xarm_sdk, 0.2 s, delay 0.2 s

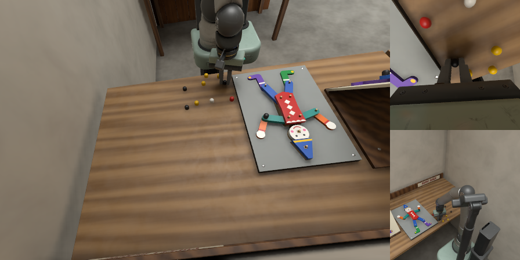R 354 -9 15, 0 0 -100, -35 -94 1, 15. Camera 853 -127 517, -51 -3 -86, 10 99 -9
arm.set_servo_cartesian([353.5, -9.0, 14.8, 179.7, 0.2, -20.5])
arm.set_gripper_position(116)

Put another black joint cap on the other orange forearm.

arm.set_servo_cartesian([357.1, -4.7, 37.5, 179.7, 0.2, -20.5])
arm.set_gripper_position(0)
